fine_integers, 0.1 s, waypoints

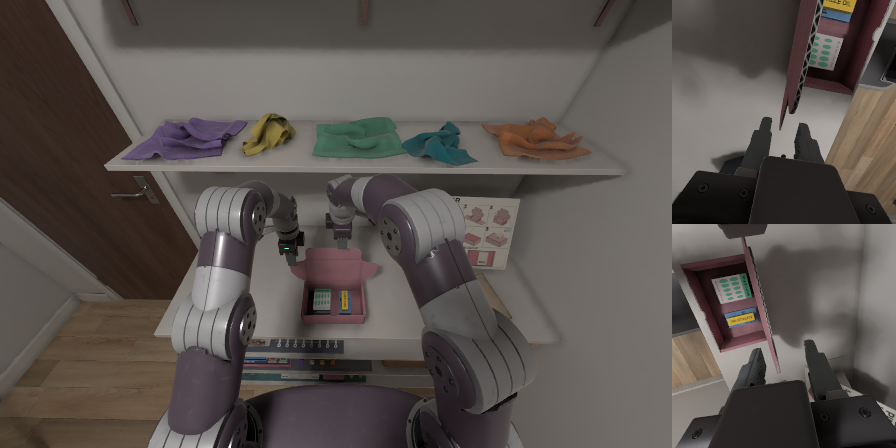R 539 -27 300, 24 -1 -97, 97 -1 24, 48. L 534 136 206, 0 0 -100, -100 2 0, 30. Base. Camera 26 -1 858, 72 -1 -70, -1 -100 0
53859,-2677,30006,20978,20823,2403,4821,53431,13553,20617,-21979,22417,-43,3006,0,0,0

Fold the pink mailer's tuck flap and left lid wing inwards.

53873,-2610,30009,20979,20821,2403,4821,53442,13679,19920,-21965,22476,-9,3006,37,10,-10
